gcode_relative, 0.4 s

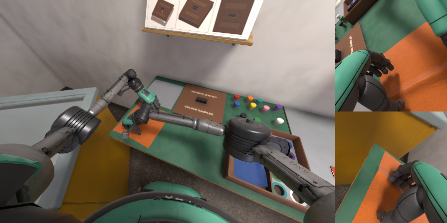R 388 243 25, 0 0 -100, 35 94 0, 61, tips 15 9 124, 21 85 126, 3 85 126, -12 85 122, -28 87 109. L 537 188 34, -1 0 -100, 33 94 -1, 63, tips 15 -8 124, 21 -86 126, 4 -86 125, -13 -86 122, -28 -89 109. Base. Head 8 46. Camera 120 11 560, 62 10 -78, 14 -99 -1

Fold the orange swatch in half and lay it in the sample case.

T1 G91 G1 X0.3 Y0.7 Z-5.5 A0.0 B0.0 C0.0 S70.8
T1 M100 (thumb) 0.0 -2.5 0.0
T1 M100 (index) 0.0 2.8 0.0
T1 M100 (middle) 0.0 2.5 0.0
T1 M100 (ring) 0.0 2.6 0.0
T1 M100 (little) 0.0 3.0 -0.2
T2 G91 G1 X0.1 Y0.1 Z0.3 A0.0 B0.0 C0.0 S70.6
T2 M100 (thumb) 0.0 2.1 0.0
T2 M100 (index) 0.0 -1.9 0.0
T2 M100 (middle) 0.3 -1.9 0.0
T2 M100 (ring) 0.0 -1.7 0.0
T2 M100 (little) -0.2 -1.1 -0.5
